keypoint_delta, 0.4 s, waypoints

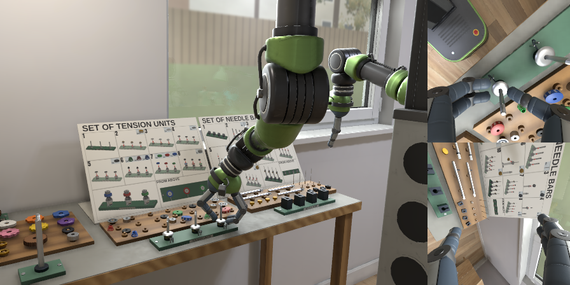R 358 167 1231, -28 72 64, -40 -69 60, 126, tips 0 -75 146, 12 74 147, -12 74 147. L 29 400 954, -4 100 1, -98 -4 20, 24, tips 0 21 130, 12 -20 130, -12 -20 131. Base. Camera 423, 0 19 98, 100 -2 0

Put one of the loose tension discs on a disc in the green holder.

R500500500t500500500i500500500m500500500 L500485500496500500505500498t500500500i500500500m500499500 B500500500
